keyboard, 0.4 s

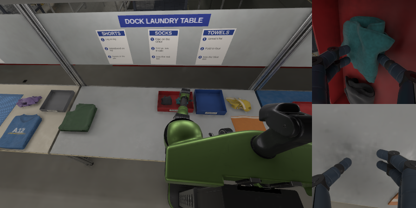R 447 1211 375, 21 97 15, 79 -26 56, 45, tips 0 -31 145, 12 31 146, -12 30 146. L 214 1199 822, 4 84 55, -7 55 -83, 48, tips 0 33 145, 12 -32 147, -12 -32 147. Base. Camera 1248, -4 83 55, 100 5 0

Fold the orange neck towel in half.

R> d7 r18 s4 k1 e5 j2 L> a1 r67 s25 k1 q3 l1 x1
